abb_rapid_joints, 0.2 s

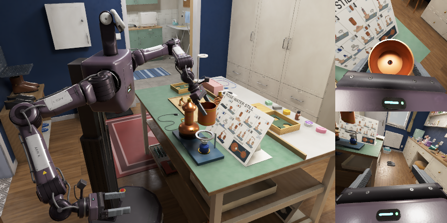R joints 97 140 -136 92 -3 66 -153, 227 -541 963, 90 40 -18, 44 -84 32, 110. L joints 102 34 -99 112 -65 -22 -34, 540 42 1062, 54 -18 -82, -33 -94 0, 98. Torso joints 783. Base. Camera 476 -1133 1634, -12 89 -45, 99 12 -3
T_ROB_R: MoveAbsJ [97.1,140.2,-135.6,92.1,-3.1,65.6,-152.6], vmax, fine, tool0;
T_ROB_R: g_MoveTo 110.0;
T_ROB_L: MoveAbsJ [101.7,33.6,-99.4,111.6,-65.1,-21.7,-34.0], vmax, fine, tool0;
T_ROB_L: g_MoveTo 98.3;
Set_torso [782.5];
Set_base [0.0,0.0,0.0];

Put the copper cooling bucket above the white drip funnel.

T_ROB_R: MoveAbsJ [97.0,140.3,-135.6,92.3,-3.1,65.6,-152.7], vmax, fine, tool0;
T_ROB_L: MoveAbsJ [98.1,29.7,-100.8,110.1,-61.6,-25.2,-35.3], vmax, fine, tool0;
T_ROB_L: g_MoveTo 88.0;
Set_base [0.0,0.1,0.0];
